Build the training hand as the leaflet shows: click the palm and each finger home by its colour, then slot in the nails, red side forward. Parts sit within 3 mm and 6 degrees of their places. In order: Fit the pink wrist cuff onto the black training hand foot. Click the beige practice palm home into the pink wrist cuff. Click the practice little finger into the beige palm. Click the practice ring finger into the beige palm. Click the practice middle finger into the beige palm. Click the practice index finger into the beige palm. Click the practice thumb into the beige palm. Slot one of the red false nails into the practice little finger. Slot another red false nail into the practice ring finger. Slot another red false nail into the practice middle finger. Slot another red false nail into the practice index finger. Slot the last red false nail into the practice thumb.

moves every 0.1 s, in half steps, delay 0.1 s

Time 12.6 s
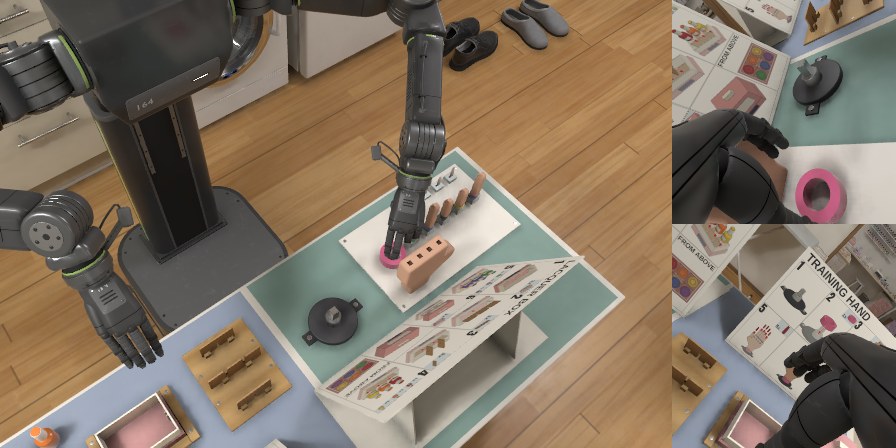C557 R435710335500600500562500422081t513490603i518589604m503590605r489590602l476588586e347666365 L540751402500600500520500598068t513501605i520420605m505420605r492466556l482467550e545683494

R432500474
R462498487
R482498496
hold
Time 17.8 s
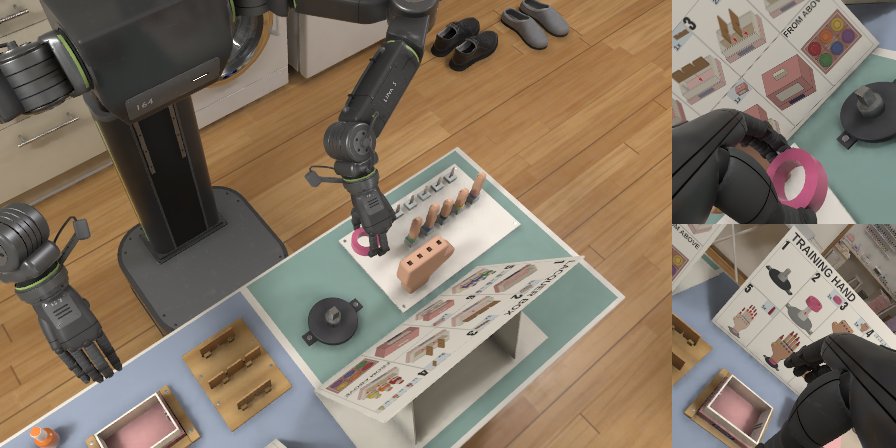C557 R424710330500600500562500422081t513490603i518589604m503590605r489590602l476588586e337673371 L525743394500600500445500583046t513491604i520433605m505432605r492464547l482465543e544678481

L453518417e465514395
L451520400e454514389
L455518395498498500500e449514394
L459516402
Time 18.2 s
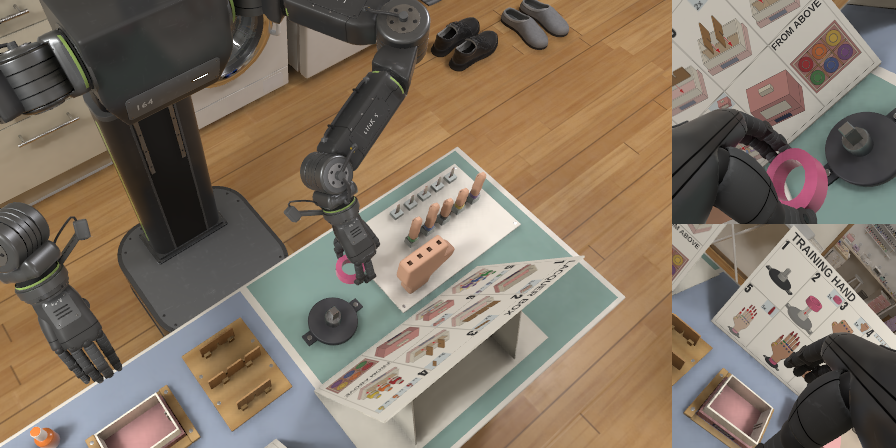C557 R424710330500600500562500422081t513490603i518589604m503590605r489590602l476588586e337673371 L517746379500600501438499579046t513491604i520433605m505432605r491464547l482465543e538680464

L467518422498500500500
L479526450
L489528475
hold
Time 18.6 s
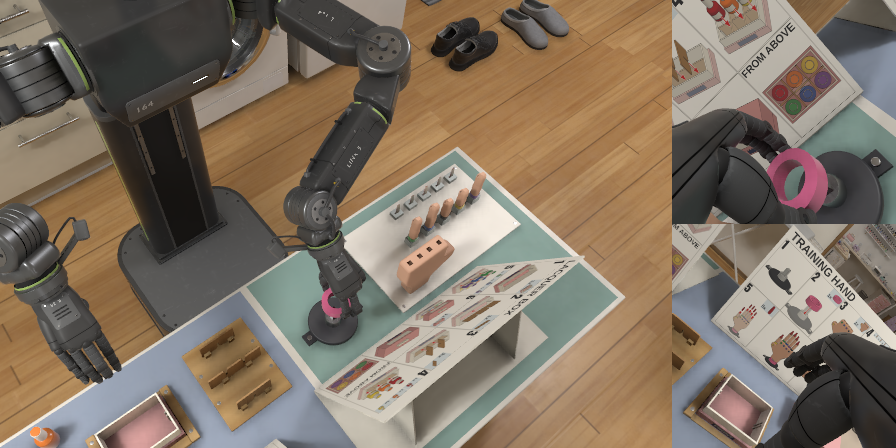C557 R424710330500600500562500422081t513490603i518589604m503590605r489590602l476588586e337674371 L512751365500600501438499578046t513491604i520433605m505432605r491464547l482465543e530684450

L498506500
hold
hold
hold
L500516502
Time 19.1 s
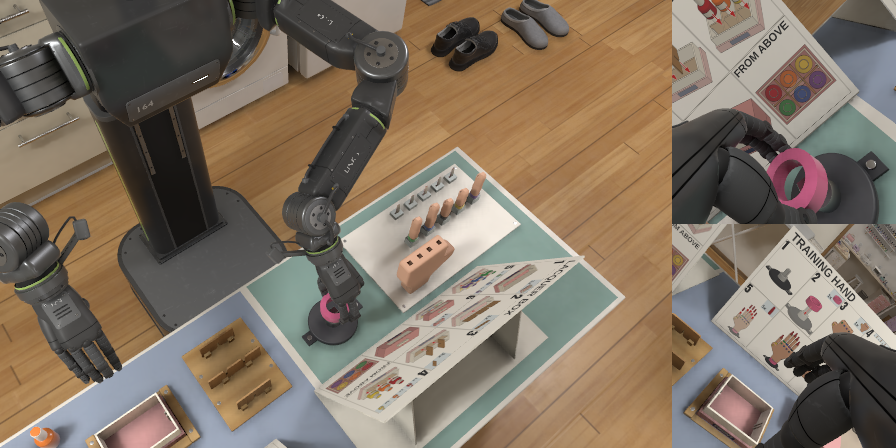C557 R424710330500600500562500422081t513490603i518589604m503590605r489590602l476588586e337673371 L511752365500600500438500578046t513491604i520433605m505432605r491464547l482465543e529686449

L500532502
L499540504
L499538504
L499534504
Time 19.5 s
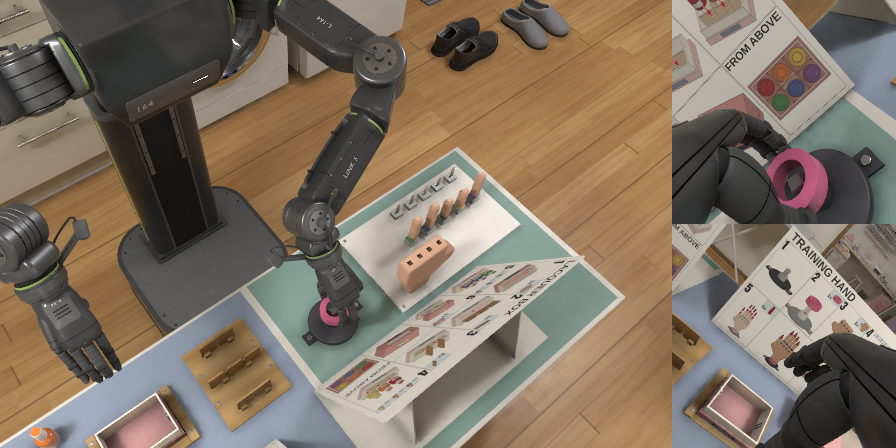C557 R424710330500600500562500422081t513490603i518589604m503590605r489590602l476588586e337673371 L511757365500600500438500578046t513491604i520433605m505432605r491464547l482465543e528689449

L500530502
L500526502
L500522502
L499514504
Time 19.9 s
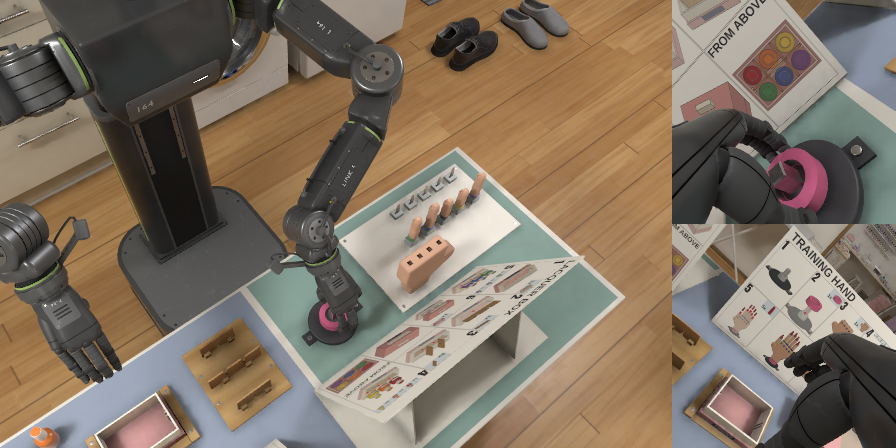C557 R424710330500600500562500422081t513490603i518589604m503590605r489590602l476588586e337673371 L511762365500600500438500578046t513491604i520433605m505432605r491464547l482465543e527692448

L501508504
hold
hold
hold
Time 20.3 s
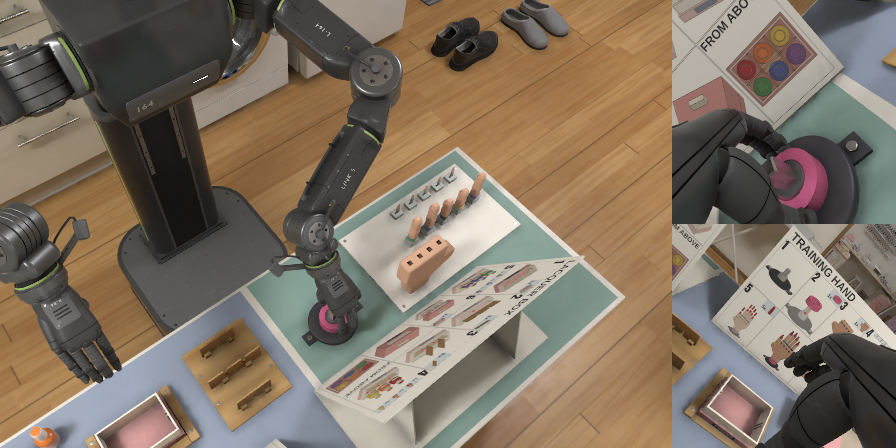C557 R424710330500600500562500422081t513490603i518589604m503590605r489590602l476588586e337673371 L511764365500600500438500578046t513491604i520432605m505432605r491464547l482465543e527693448

Lt501489499i499505499m500504499
L500498502t500496500i500502500m500501500
Lt500501500i500499500m500499500
Lt500501500i500499500m500499500
Lt500502500i500498500m500498500
Lt500502500i500498500m500498500
Lt500504500i500495500m500495500r500501501l500501501
Lt500503500l501502502
Lt500501500r500500504l501502504
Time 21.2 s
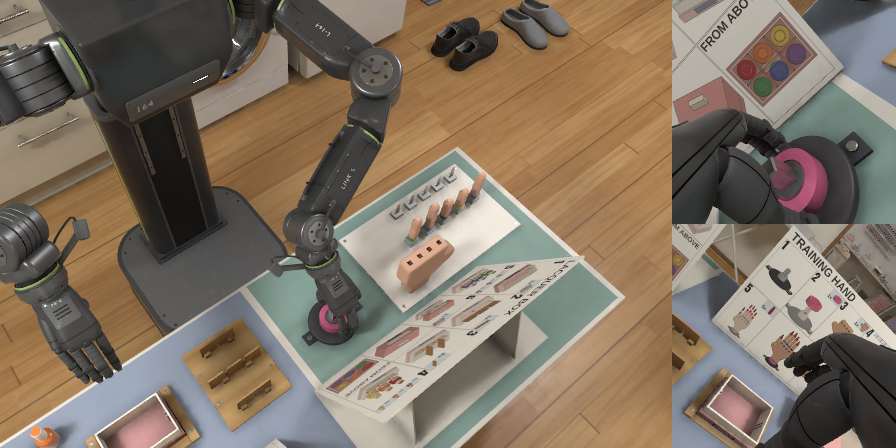C557 R424710330500600500562500422081t513490603i518589604m503590605r489590602l476588586e337673371 L511764365500600500438500578056t513496604i520427605m505428605r491465547l481465543e527693448

Lr500501504l500501503
Lr500501506l500499504
Ll500500504
L501494502r500500504l501501503
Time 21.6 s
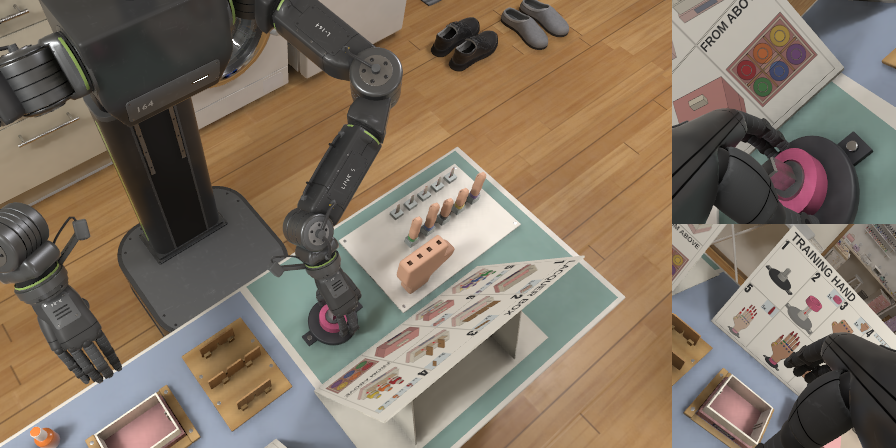C557 R424710330500600500562500422081t513490603i518589604m503590605r489590602l476588586e337673371 L511764365500600500438500578058t513496604i520426605m505426605r491466553l482466547e527693448

L501472502e502480499
L501444502e506464499
L507414506e514448509
L518394512e522440521
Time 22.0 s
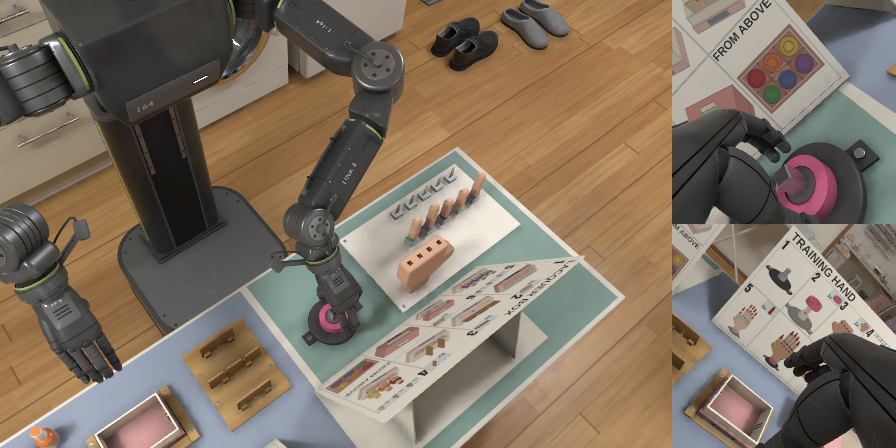C557 R424710330500600500562500422081t513490603i518589604m503590605r489590602l476588586e337673371 L512759365500600500438500578058t513496604i520426605m505426605r491466555l482467550e528690448

L542390522
L565398531
L583410540
L592422544
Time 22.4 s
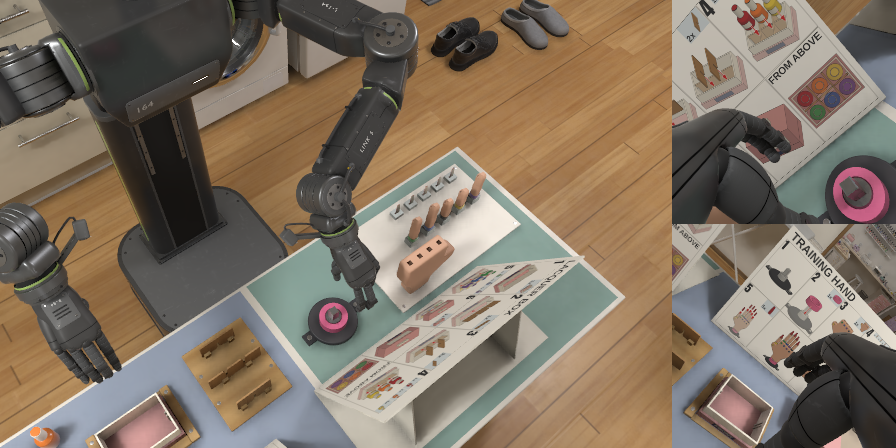C557 R424710330500600500562500422081t513490603i518589604m503590605r489590602l476588586e337674371 L519740368500600500438500578058t513496604i520426605m505426605r491466556l482467550e533680454

L599436550e534468574
L603448553e530476573
L607472560e528488574
L603498561e524506571
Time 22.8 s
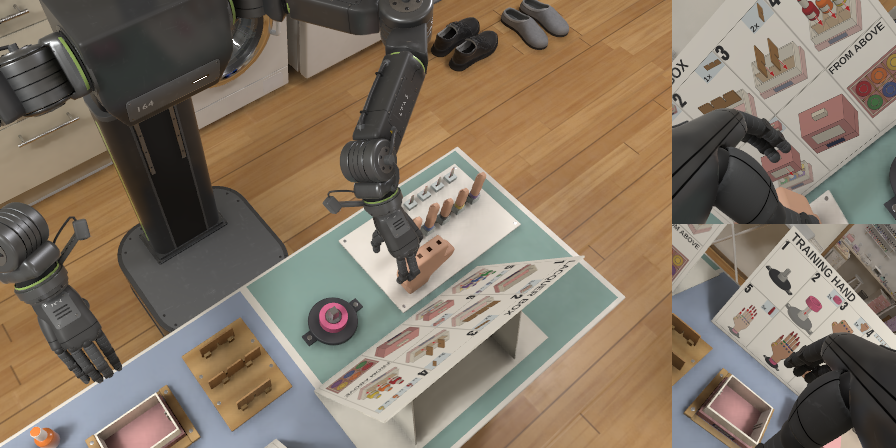C557 R424710330500600500562500422081t513490603i518589604m503590605r489590602l476588586e337673371 L537729377500600500438500578058t513496604i520426605m505426605r491466556l482467550e539674467

L580532552e517518551
L553556535e510526529
L527564518
L510554509
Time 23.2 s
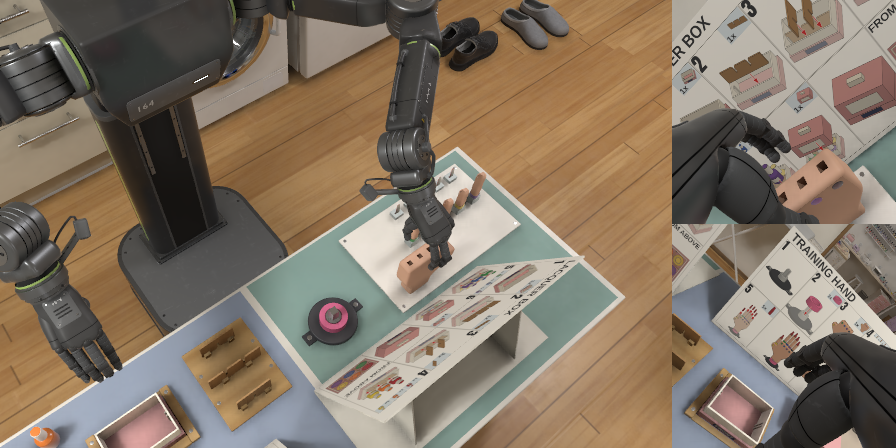C557 R424710330500600500562500422081t513490603i518589604m503590605r489590602l476588586e337674371 L550735385500600500438500578058t513496604i520426605m505426605r491466556l482467550e542677477

L501534502
hold
L498504501
hold
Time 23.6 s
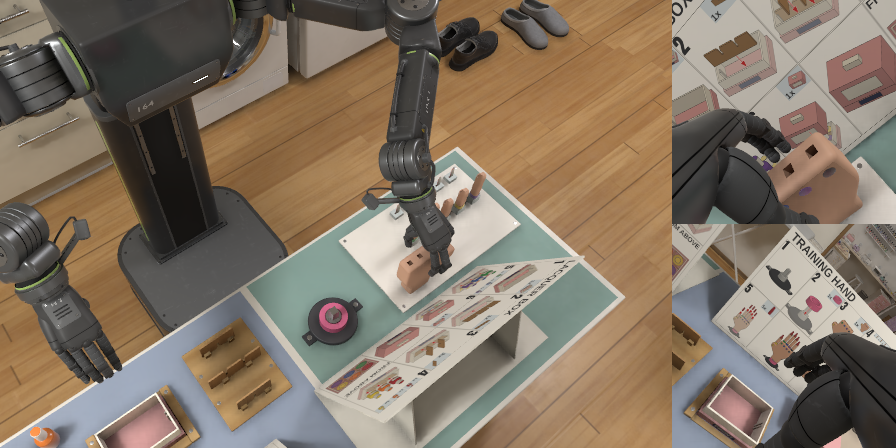C557 R424710330500600500562500422081t513490603i518589604m503590605r489590602l476588586e337674371 L551741385500600500438500578058t513496604i520426605m505426605r491466556l482467550e543680477

hold
Lt500497500i500504500m500503500
Lt500495500i500506500m500505500
Lt500495500i500506500
Lt500495500i500505500m500505500
Lt500495500i500505500m500505500
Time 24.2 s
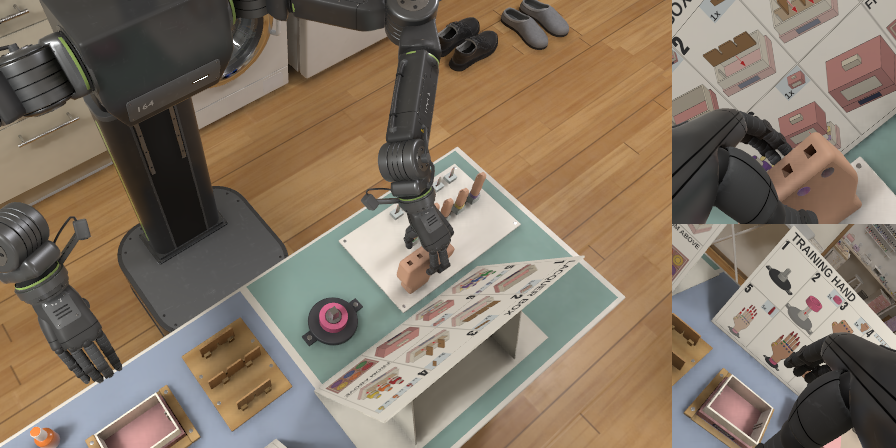C557 R424710330500600500562500422081t513490603i518589604m503590605r489590602l476588586e337674371 L551741385500600500438500578049t513492604i520431605m505430605r491466556l482467550e543680477

Lt500495500i500505500m500505500
Lt500496500i500505500m500505500
Lt500496500i500505500m500505500
Lt500496500i500505500m500505500
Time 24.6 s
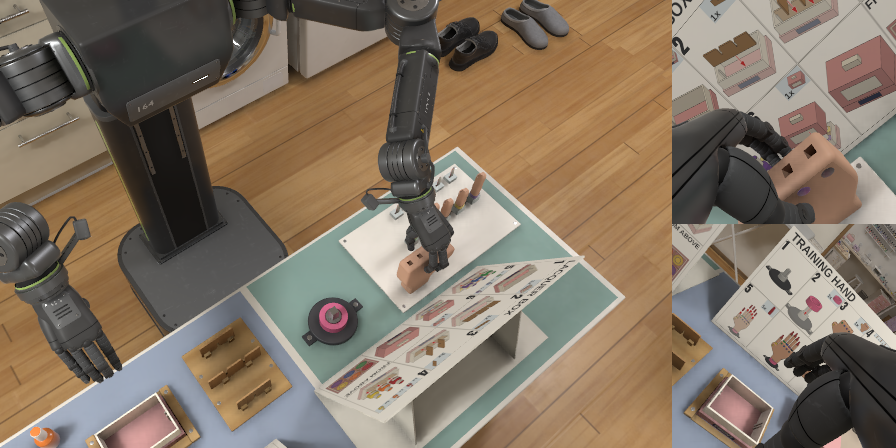C557 R424710330500600500562500422081t513490603i518589604m503590605r489590602l476588586e337674371 L551741385500600500438500578038t513487604i520437605m505436605r491466556l482467550e543680477

Lt500496500i500504500m500505500
Lt500496500i500505500m500505500
Lt500496500i500505500m500505500
Lt499500500i499500500m501500500
